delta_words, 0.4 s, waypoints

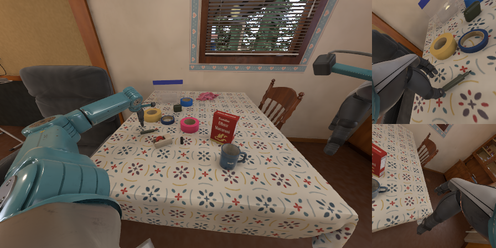R 324 170 212, 0 100 0, 77 0 64, 96, tips 15 -12 123, 21 106 124, 4 106 125. L -263 391 627, 0 100 0, 38 0 -92, 43, tips 15 -18 124, 24 -76 125, 6 -76 125. Camera 480, 0 54 84, 100 0 0

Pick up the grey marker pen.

R right 0 L left 1 down 7 tipaway 0 open 1t500500500i500500500m500501500
